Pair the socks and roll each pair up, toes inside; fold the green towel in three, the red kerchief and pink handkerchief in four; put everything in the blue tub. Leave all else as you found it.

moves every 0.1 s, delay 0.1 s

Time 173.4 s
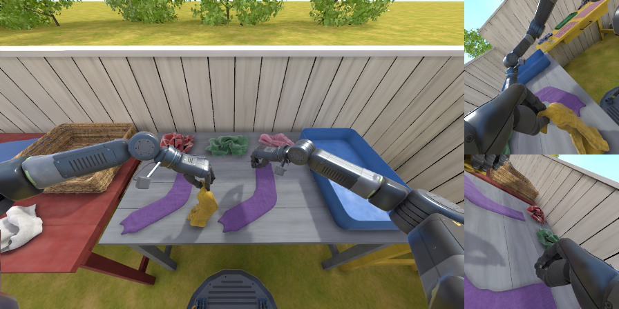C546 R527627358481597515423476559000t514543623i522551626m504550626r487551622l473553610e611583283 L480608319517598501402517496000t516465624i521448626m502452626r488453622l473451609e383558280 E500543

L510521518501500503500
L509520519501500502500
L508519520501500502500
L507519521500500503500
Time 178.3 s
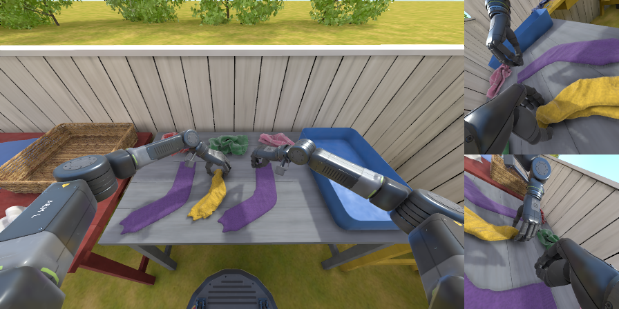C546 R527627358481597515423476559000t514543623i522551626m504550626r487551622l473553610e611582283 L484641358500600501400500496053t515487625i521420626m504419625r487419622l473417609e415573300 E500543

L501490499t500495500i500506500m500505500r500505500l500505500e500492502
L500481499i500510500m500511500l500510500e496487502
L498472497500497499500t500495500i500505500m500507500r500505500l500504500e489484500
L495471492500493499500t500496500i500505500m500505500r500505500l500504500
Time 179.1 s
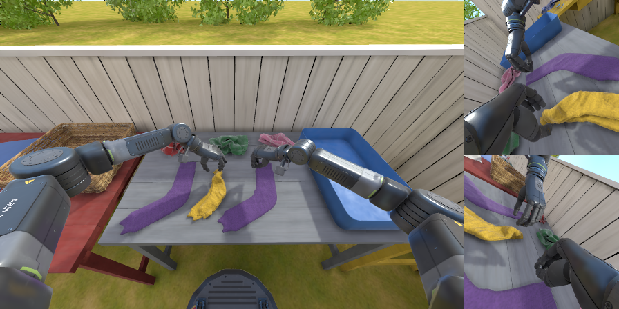C546 R527627358481597515423476559000t514543623i522551626m504550626r487551622l473553610e610582283 L480627353501600501401502483035t515479625i521429626m504429625r487428622l472426609e402564296 E500543

L474490467500490499500t500498500i500500499m499500500e464486472
L473492467499490499500i500499500
L473494467499490499500m500499500
L473496466500489499500
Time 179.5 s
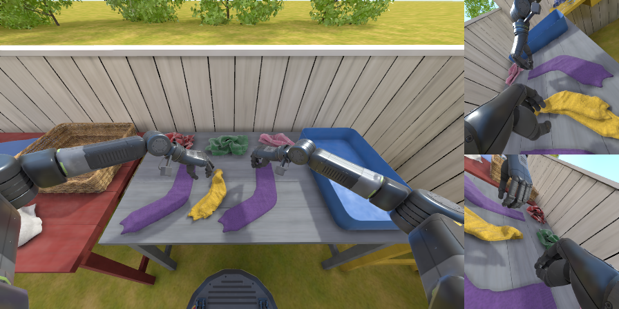C546 R527627358481597515423476559000t514543623i522551626m504550626r487551622l473553610e611582283 L469622339503600502406503467030t515475624i521431625m504430625r487429622l472427609e387558284 E500543

L474498467500488499500t500501500
L473500466500486499500
L473501467501486498500
L474502466501486498500
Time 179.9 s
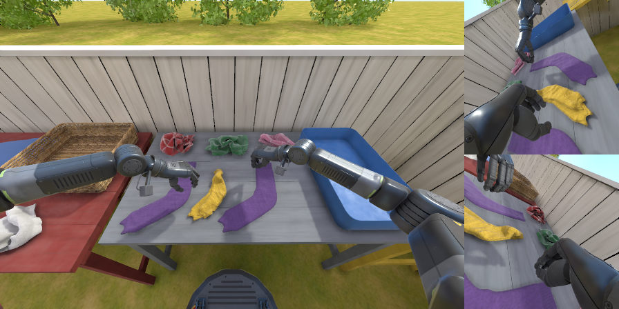C546 R527627358481597515423476559000t514543623i522551626m504550626r487551622l473553610e611582283 L458622326504600502413505451032t515476625i521430625m504430625r487429622l472427609e375556267 E500543

L475505466501486499500
L476506467501487499500
L481506473500490499500
L486505481500493499500
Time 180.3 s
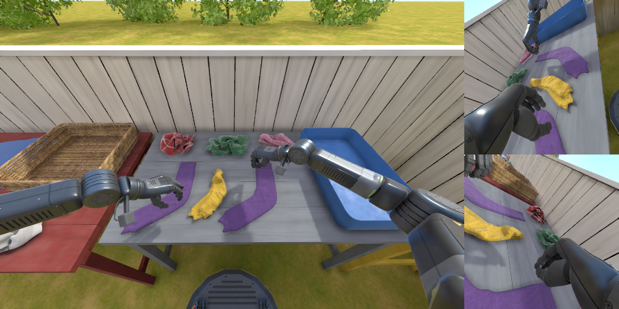C546 R527627358481597515423476559000t514543623i522551626m504550626r487551622l473553610e611583284 L447624312506600506425508434032t515477625i521430625m504430625r487429622l472427609e367555248 E500543

L493502491500496499500
L498500497
hold
hold
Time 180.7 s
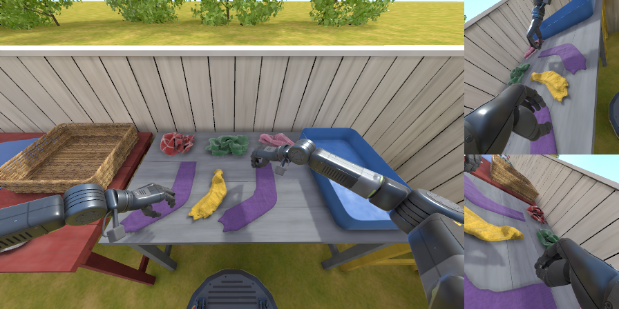C546 R527627359481597515423476559000t514543623i522551626m504550626r487551622l473553610e611583284 L443625307507600506430509429032t515477625i521430625m504430625r487429622l472427609e366555240 E500543

hold
hold
L501500500
hold
hold
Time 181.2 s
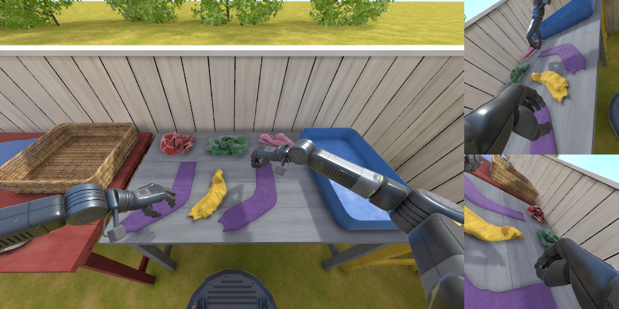C546 R527627358481597515423476559000t514543623i522551626m504550626r487551622l473553610e611583284 L443625307507600506430509429032t515477625i521430625m504430625r487429622l472427609e366555240 E500543

hold
R495499495499500499500t500498500i500501500m500502500r500503500l499503500
R488498489499500498500t500485502i501512502m500514501r500512501l498512502
R480497482498501497500t500470502i502529502m499527503r499530501l498527501
R474496478497501497500t501468501i500530501m500531500r500531500l500529500 L500499500
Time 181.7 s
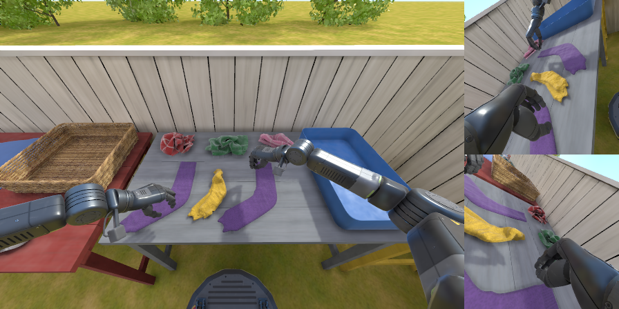C546 R525627357482597514423477560000t514542623i522552626m504551626r487553622l472555610e610583284 L443625307507600506430509429032t515477625i521430625m504430625r487429622l472427609e365555240 E500543

R471496475497501497500i499519499
R471497475497501496500t501490499i498510497m501511497l502511498
R471498475497501496500i499504498l501504499
R471498476497500496500
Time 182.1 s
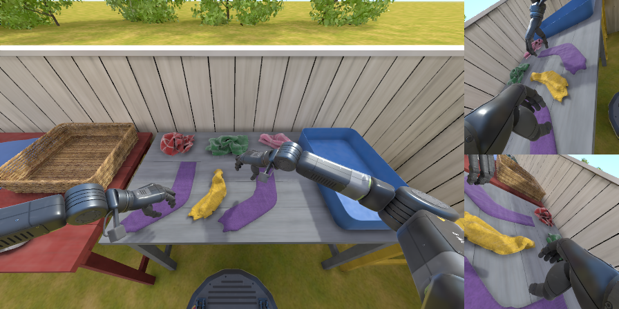C546 R513626346487599510423484562059t515509625i522582626m504584626r487585622l472586610e606585287 L443625307507600506430509429032t515477625i521430625m504430625r487429622l472427609e366555241 E500543

R471499476497500496500
R471499476497501496500
R471499476497501497500e476503513
R471500476497501497500
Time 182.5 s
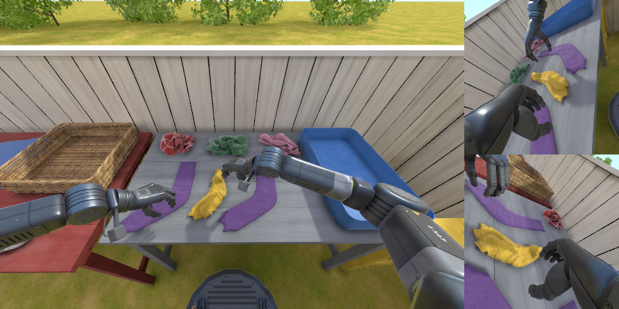C546 R501625336493600506423491563062t515508624i521585625m504585625r487586622l472588610e597588292 L443625307507600506430509429032t515477625i521430625m504430625r487429622l472427609e366555241 E500543

R471501477497500497500
R471503477498500497500
R472506478499500498500
R473509478499500499500
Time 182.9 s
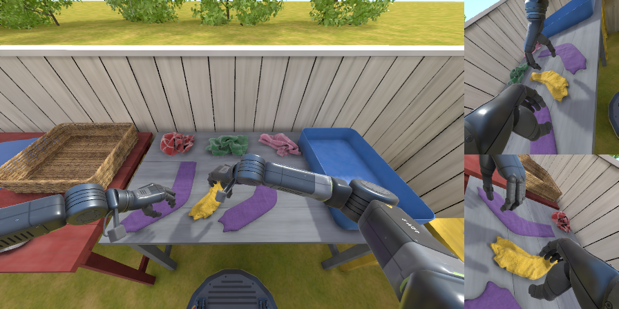C546 R489626326498600502423497564062t515508624i521585625m504585625r487586622l472588610e586590296 L443625307507600506430509429032t515477625i521430625m504430625r487429622l472427609e366555241 E500543

R473513478498500498500
R475516480498500498500
R482523486498500498500
R490529492
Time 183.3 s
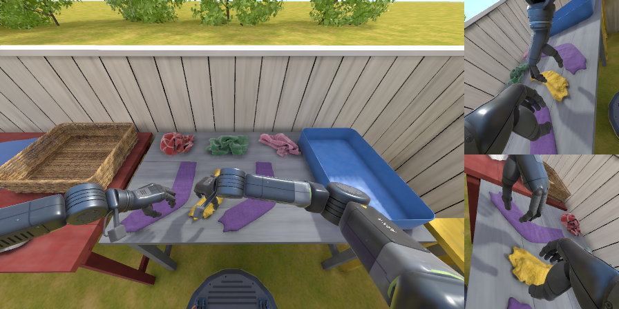C546 R478632317501600500423501564062t515508624i521585625m504585625r487586622l472588610e575595297 L444625307507600506430509429032t515477625i521430625m504430625r487429622l472427609e366555241 E500543

R496527496
R500520498500500500500
R501510500
hold
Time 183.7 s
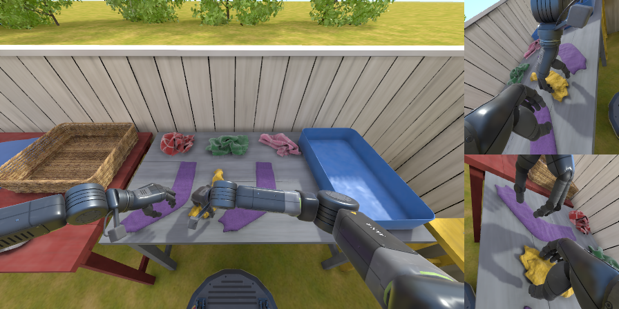C546 R475642315502600498423503564062t515508624i521585625m504585625r487586622l472588610e572600294 L444625307507600506430509429032t515477625i521430625m504430625r487429622l472427609e366555241 E500543

hold
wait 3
R502499500
hold
R502499500
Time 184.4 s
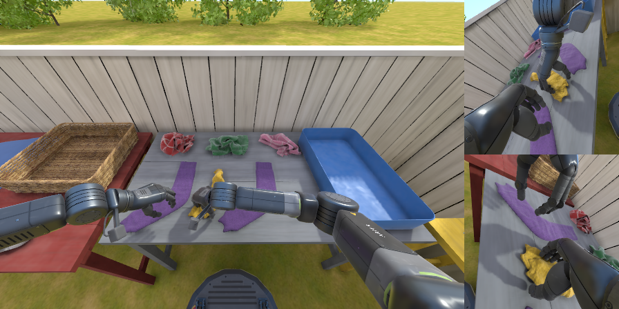C546 R475643315502600499423503564062t515508624i521585625m504585625r487586622l472588610e572600294 L444625307507600506430509429032t515477625i521430625m504430625r487429622l472427609e366555241 E500543

Re500496503
hold
hold
R501500500
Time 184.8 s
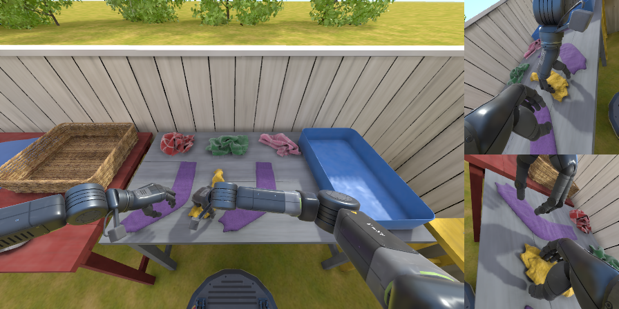C546 R475643315502600499423502564062t515508624i521585625m504585625r487586622l472588610e572599294 L444625307507600506430509429032t515477625i521430625m504430625r487429622l472427609e366555241 E500543

hold
R501501500
hold
hold
R501500500
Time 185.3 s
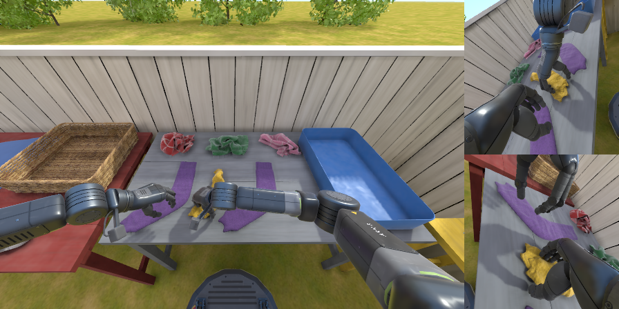C546 R475644315502600499423502564062t515508624i521585625m504585625r487586622l472588610e572599294 L444625307507600506430509429032t515477625i521430625m504430625r487429622l472427609e366555241 E500543

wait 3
R501499499501500501500t500495500i500505500m500505500r500505499l500505499
R501497499502500503500t500490500i500511500m500511500r500511499l500509497
R501496500503500505500t500490500l500508497
R501496500505500506500
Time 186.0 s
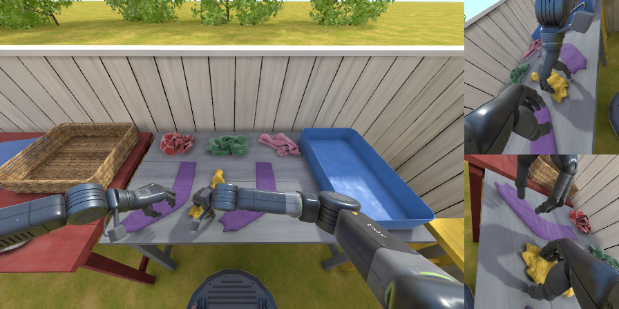C546 R475644315500600500423500564071t515504624i521590626m504590625r487590621l472592608e573600294 L444625307507600506430509429032t515477625i521430625m504430625r487429622l472427609e366555241 E500543

R502497501506500506500r500502500
R501497501505499506500
R498498503502499503500
R495499505498500498500
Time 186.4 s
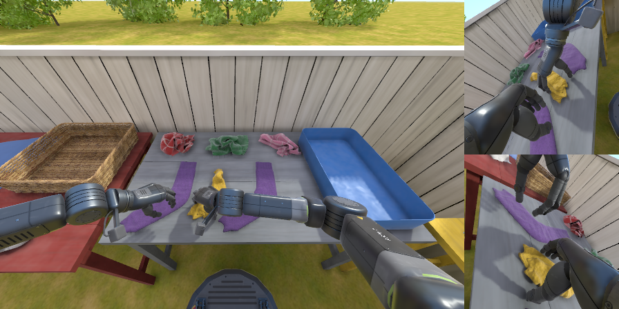C546 R475643316492599507423489563084t515497624i521596625m504596625r487597621l472597606e577602291 L444625307507600506430509429032t515477625i521430625m504430625r487429622l472427609e366555241 E500543

R495502505496500495500
R497504503495500494500
R500505502496500495500
R500503501497500497500
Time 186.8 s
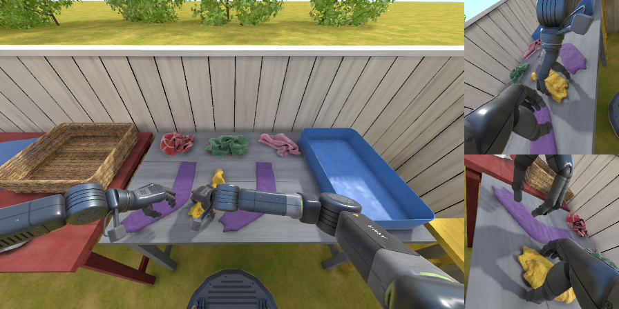C546 R473644317497600502423496564084t515497624i521596625m504596625r487597621l472597606e573600293 L444625307507600506430509429032t515477625i521430625m504430625r487429622l472427609e366555241 E500543

hold
R501500499
hold
hold
hold
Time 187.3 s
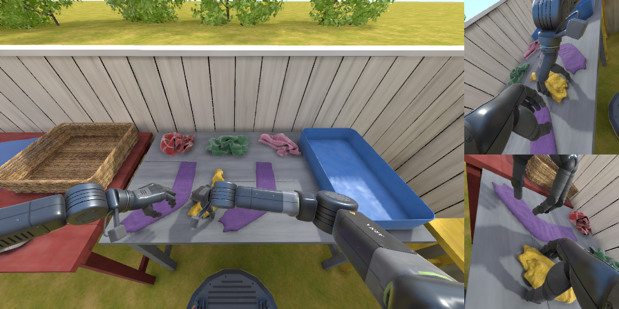C546 R473645318500600500423500564084t515497624i521596625m504596625r487597621l472597606e571600294 L444625307507600506430509429032t515477625i521430625m504430625r487429622l472427609e366555241 E500543

hold
R500499501t500506500i500494500m500494500r500493500l500495502
R499499502t500512500i500489500m500488500r500488500l501490503
R498499502t500512500i500488500m500487500r500487500l501490503
R498499502t500501500i500499500m500499500r500494500l500495501
R498499502t500510500i500495500m500498500r500495500l500495500
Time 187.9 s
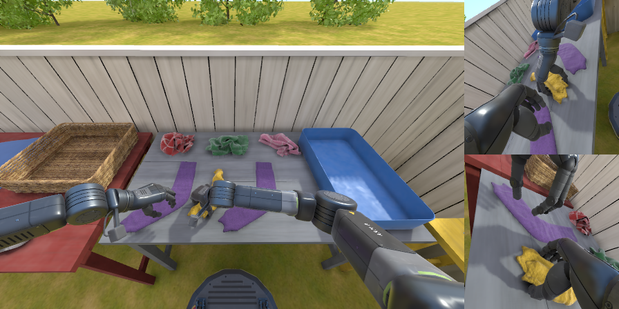C546 R472645318500600500423500564062t515508624i521585625m504584625r487585621l473587609e571600294 L444625307507600506430509429032t515477625i521430625m504430625r487429622l472427609e366555241 E500543

R498499502t501522498i499489500m500495500r500496500l500495500
R498499502t502535494i499481498m500489499
R498499502t502530492i499482497m500488498r500494500l500495500
R498499502t499485501i500506500m500501500r500501500l500502500
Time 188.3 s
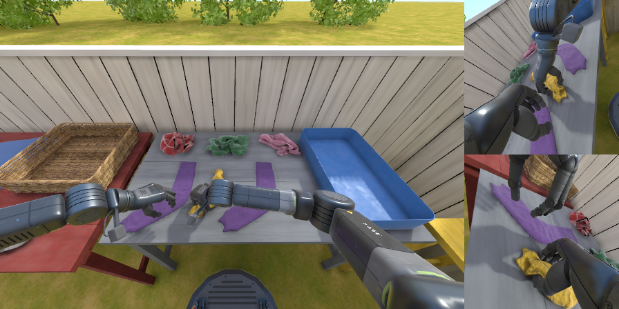C546 R471645319500600500423500564027t516533622i520571625m504578624r487580621l473582609e569599295 L444625307507600506430509429032t515477625i521430625m504430625r487429622l472427609e366555241 E500543

R498499502m500505501
R499499502l500503500
hold
R500499500
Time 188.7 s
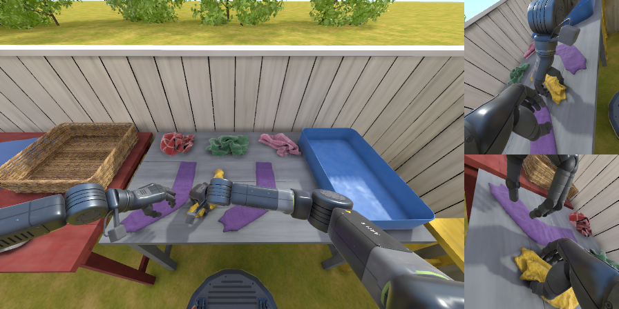C546 R470645320500600500423500564052t515514624i521580625m504581625r487581621l473584609e568599295 L444625307507600506430509429032t515477625i521430625m504430625r487429622l472427609e366555241 E500543

hold
hold
hold
R499495501t500501500m500499500r500499500l500499500
R498488502
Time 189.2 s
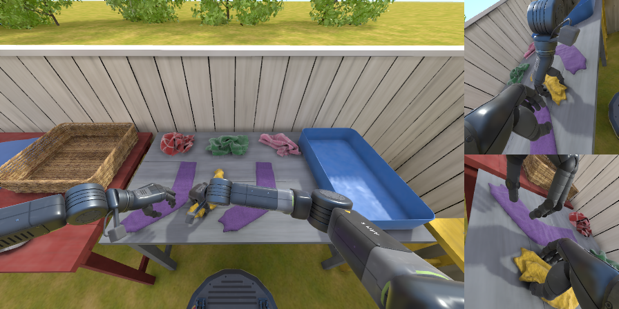C546 R470645320500600500423500564054t515512624i521581625m504581625r487581621l473583609e568599295 L444625307507600506430509429032t515477625i521430625m504430625r487429622l472427609e366555241 E500543

R499479502
R501473500
R504473501500496500500e503484510
R507477504500492500500
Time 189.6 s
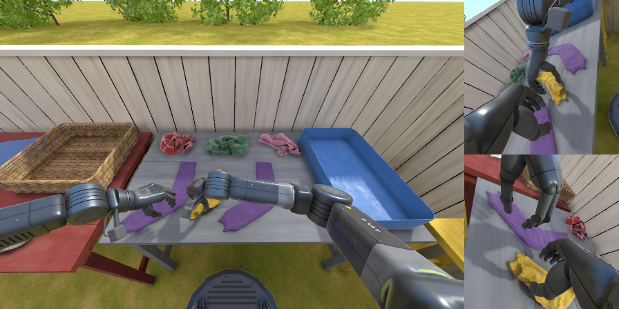C546 R469636321500600500422500563053t515513624i521581625m504580625r487581621l473582609e567597297 L444625307507600506430509429032t515477625i521430625m504430625r487429622l472427609e366555241 E500543

R510484512500489499500
R513488519500487500500
R515490525500487500500
R516492527500489500500i500499500
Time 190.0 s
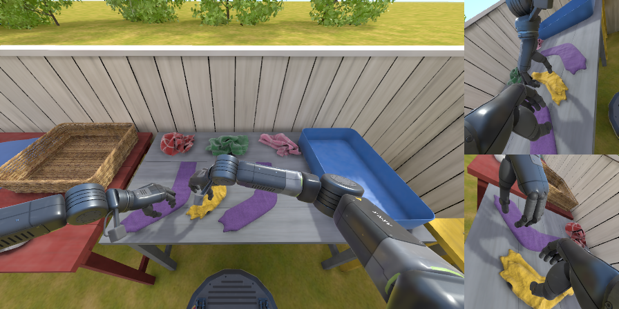C546 R474630327500600500413500549053t515513624i521581625m504580625r487581621l473582609e571589301 L444625307507600506430509429032t515477625i521430625m504430625r487429622l472427609e366555241 E500543

R516495527500491500500
R515497526500491501500
R513498521500493500500
R510498516500495500500
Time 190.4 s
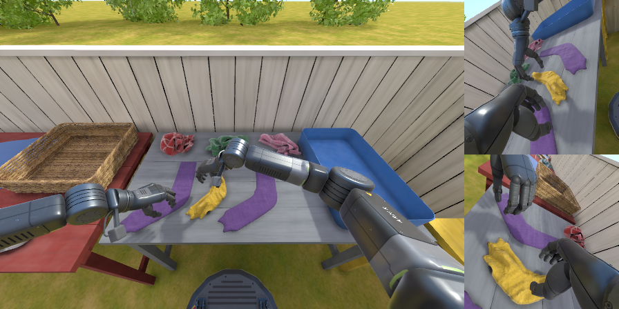C546 R480628338500600500407500537052t515513624i521580625m504580625r487581621l473582609e575585302 L444625307507600506430509429032t515477625i521430625m504430625r487429622l472427609e366555241 E500543

R505499508
hold
hold
hold
hold
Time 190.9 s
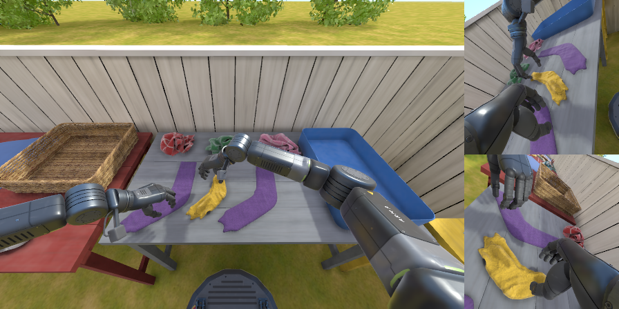C546 R481628341500600500406500534052t515513624i521580625m504580625r487581621l473582609e575583303 L444625307507600506430509429032t515477625i521430625m504430625r487429622l472427609e366555241 E500543

hold
R501500498
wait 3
R502499503500499500500t500506500i500495500m500495500r500495500l500495500
R503499506500498500500t500511500i500489500m500489500r500489500l500490500
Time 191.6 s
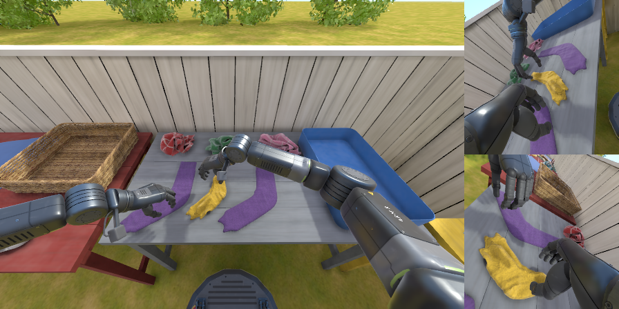C546 R481628341500600500406500534052t515513624i521580625m504580625r487581621l473582609e575584303 L444625307507600506430509429032t515477625i521430625m504430625r487429622l472427609e366555241 E500543

R503499511500496500500t500512500i501488500m500488500r500488500l500489500
R504499514500495500500t500510500i501488500m500488500r500488500l500489500
R505499515500494501500t500509500i500488500m500488500r500488500l500488500
R505499515500494501500t500509500i500495500m500493500r500495500l500493500
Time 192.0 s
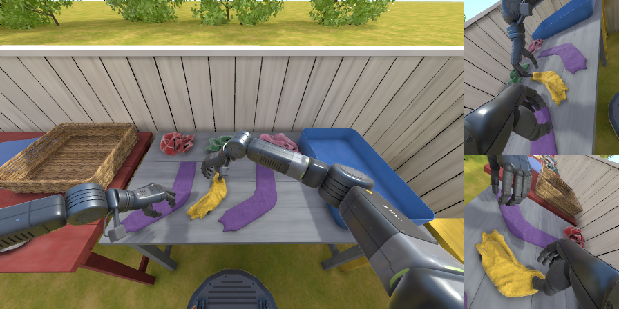C546 R482628345501600500404501529028t515525624i521567625m504568625r487568621l472571609e574583303 L444625307507600506430509429032t515477625i521430625m504430625r487429622l472427609e366555241 E500543

R505500515500493500500t500508500i500495500m500495500r500495500l500494500
R505500515501493500500t500502499i500497499m500499499r500497500
R505501515501492500500t501511496i499490497m500495498
R505502514500491500500t500502500i500499500m500499500
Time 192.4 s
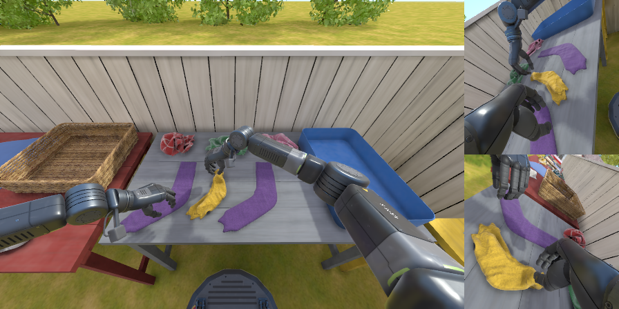C546 R484629352500600500402500520011t515534624i521560625m504560625r487560622l472562609e571582304 L444625307507600506430509429032t515477625i521430625m504430625r487429622l472427609e366555240 E500543

R504504512500489500500t501507499i500498500m500499500
R503507509500489500500t501512496i500495498m500498499
R502511505500492500500t500496502i500502501m500501501
R501514502500496500500t500501500i500499500m500499500
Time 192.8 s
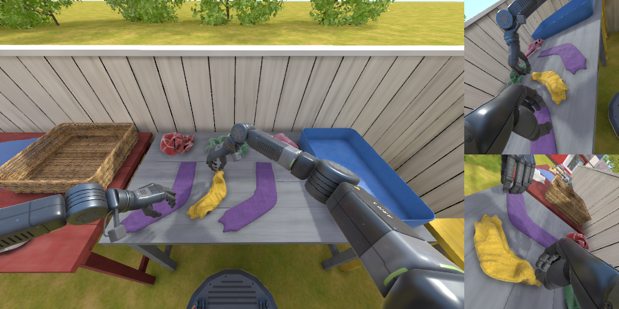C546 R485630357500600500400500507003t516539623i521556625m504558624r487559621l472561609e565581305 L444625307507600506430509429032t515477625i521430625m504430625r487429622l472427609e366555240 E500543

R501515500500498500500t499492503i500504502m500501502
R501514499i500502501m500501501
R501512499501499500500
R501509499i500501500
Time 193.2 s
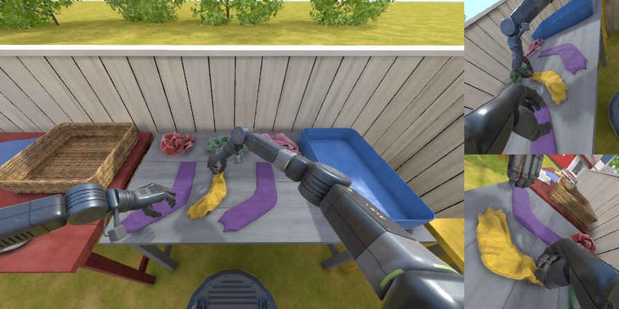C546 R485637358500600499400500500006t515537624i521557625m504558626r487559621l472561609e561583304 L444625307507600506430509429032t515477625i521430625m504430625r487429622l472427609e366555240 E500543

hold
hold
hold
hold
hold
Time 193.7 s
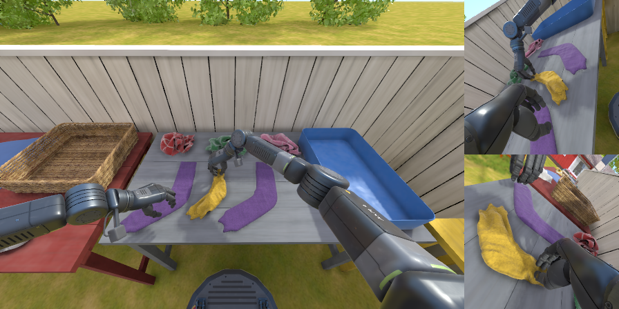C546 R485640358500600500400500500008t515535624i521558625m504559626r487559621l472561609e561585304 L444625307507600506430509429032t515477625i521430625m504430625r487429622l472427609e366555240 E500543

R501498500
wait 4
R501500499
R501501499
R501503499
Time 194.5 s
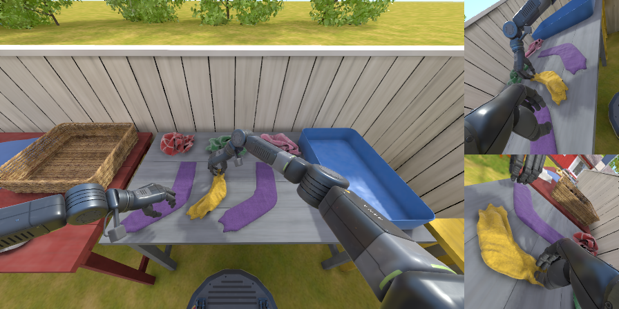C546 R485640358500600500400500500008t515535624i521558625m504559626r487559621l472561609e561584304 L444625307507600506430509429032t515477625i521430625m504430625r487429622l472427609e366555241 E500543

R500503499
R500504499
R501504499500500501500
R501503499
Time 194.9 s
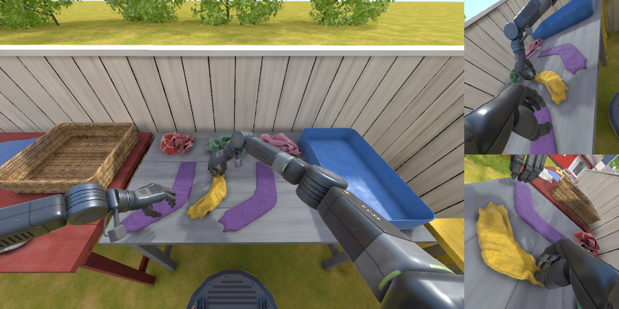C546 R485642358500600500400500500008t515535624i521558625m504559626r487559621l472561609e560585304 L444625307507600506430509429032t515477625i521430625m504430625r487429622l472427609e366555240 E500543

R501501499
R501500499
hold
hold
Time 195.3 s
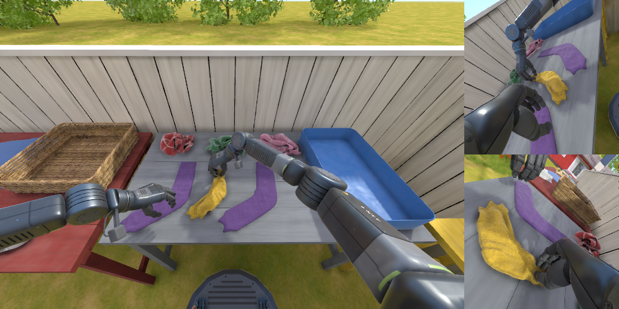C546 R485643358499600500400499500008t515535624i521558625m504559626r487559621l472561609e560586303 L444625307507600506430509429032t515477625i521430625m504430625r487429622l472427609e366555240 E500543

hold
Rt500495500i500505500m500505500r500505500l500505500
R501500499t500489500i500511500m500511500r500509500l501508500
Rt500484500i500516500m500513500r501512500l499514500
Rt500486500i500514500m500513500r501510500l500514500
Ri500508500r500510500
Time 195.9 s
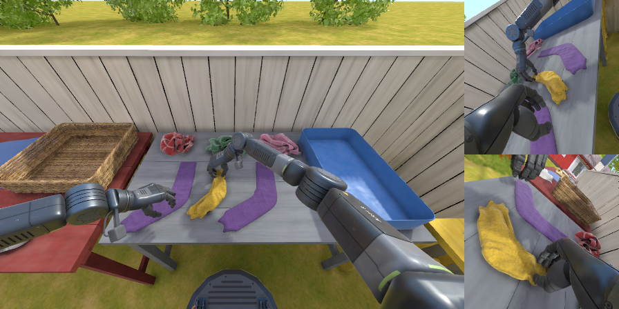C546 R485643358499600500400499500027t515526624i521568625m504568626r487567621l473569610e560586303 L444625307507600506430509429032t515477625i521430625m504430625r487429622l472427609e366555240 E500543

R500500499
hold
R501500499
hold
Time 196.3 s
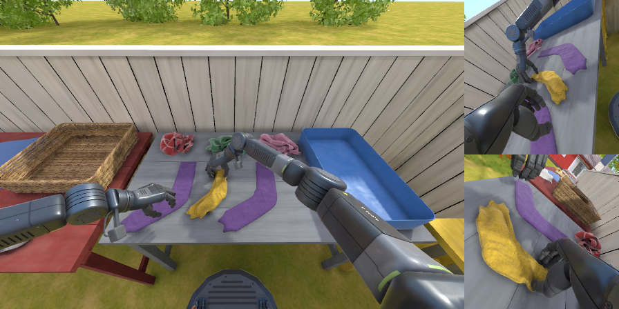C546 R485643358499600500400499500043t514518624i521576625m504576626r487577622l472579610e560586303 L444625307507600506430509429032t515477625i521430625m504430625r487429622l472427609e366555240 E500543

R501500499
R501500499
R501500499
R501500500
Rt501500500
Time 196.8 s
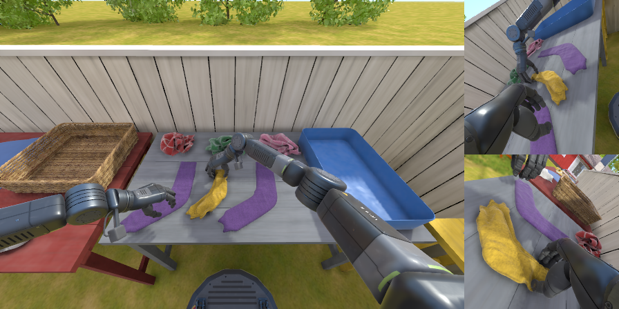C546 R485644358499600500400499500043t514518624i521576625m504576626r487577622l472579610e560586303 L444625307507600506430509429032t515477625i521430625m504430625r487429622l472427609e366555240 E500543

R501500499
R501500499
hold
hold
R501500499t501499500
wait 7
R501490499t500500501i500499500m500498500r500499500
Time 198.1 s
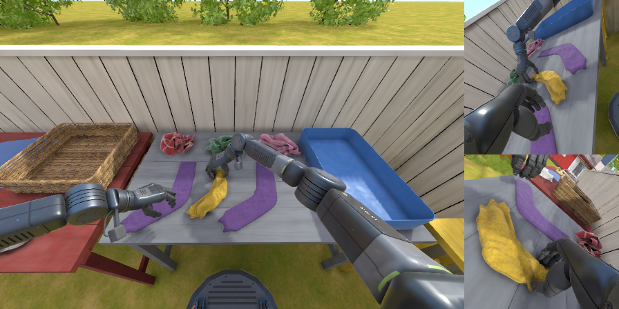C546 R485644358500600500400500500044t515517624i521576625m504576626r487577622l472579610e560587303 L444625307507600506430509429032t515477625i521430625m504430625r487429622l472427609e366555241 E500543

R502481499t500506500i500493500m500493500r500493500l500495500
R506472499500503502500t500512500i500488500m500487500r500488500l500490500
R511470497500507503500t500513500i500488500m500487500r500488500l500490500
R522473495501511504500t500511500i500492500m500494500r500489500l500489500
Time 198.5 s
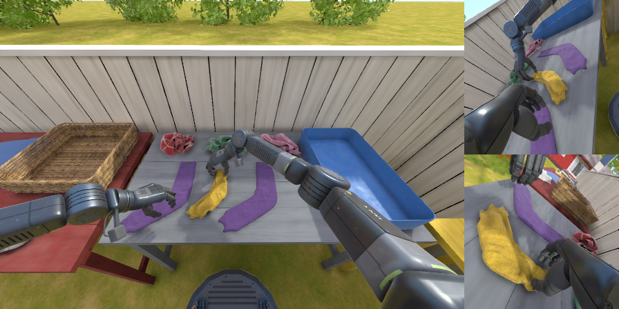C546 R486638357499600500400499501032t515522625i521570626m504569626r487571622l472574610e563585304 L444625307507600506430509429032t515477625i521430625m504430625r487429622l472427609e366555240 E500543

R531479492501513505500t500504500i500494500m500495500r500495500l500495500
R537484488501514506500t500504500r500496500l500494500
R539487486501515506500t500503499i500497499m500497499e553503479
R537492484501515506500t501509497i500495498m500496498r500499500e549502477
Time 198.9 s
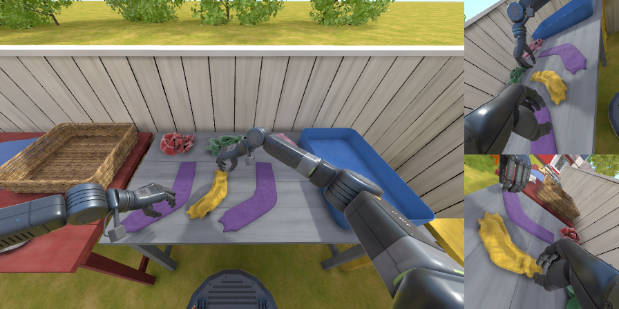C546 R497629355492600502402492519014t515532625i521560626m504561626r487561622l472565610e582586300 L444625307507600506430509429032t515477625i521430625m504430625r487429622l472427609e366555240 E500543

R532496484501515505500t500501500i500499500m500499500
R528498484501515504500i500501501
R526499484501515504500
R524500482502515504500i500501500m500501500
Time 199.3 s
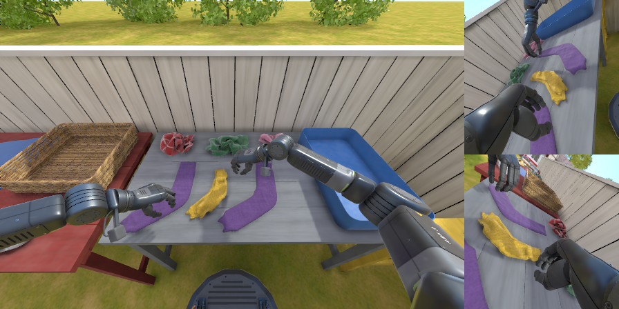C546 R510627349486599507410485540008t515535624i521558625m504559625r487560622l472562610e600587290 L443625307507600506430509429032t515477625i521430625m504430625r487429622l472427609e366555240 E500543

R523500480502515503500
R521500479501515503500
R520499479501515503500
R516500482501513502500
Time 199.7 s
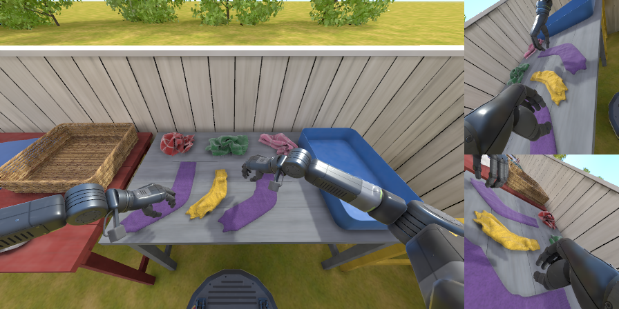C546 R520627341483598513421479558010t515534625i521559625m504559625r487560622l472562610e612589278 L443625307507600506430509429032t515477625i521430625m504430625r487429622l472427609e366555241 E500543

R511499487501509502500
R505500493
hold
R500500500500500500500
